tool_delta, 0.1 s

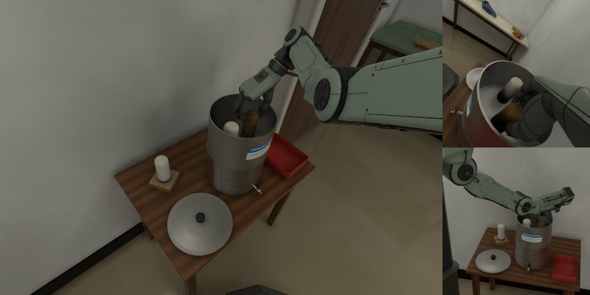R 144 522 622, 0 100 1, -92 0 -40, 40, tips 19 27 148, 30 86 150, 8 85 149, -13 51 67. Base. Camera 1434, 5 74 67, 100 -7 0

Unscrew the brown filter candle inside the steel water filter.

R500500500501501480485t505538488i498480495m500483495r500500500 B500500500
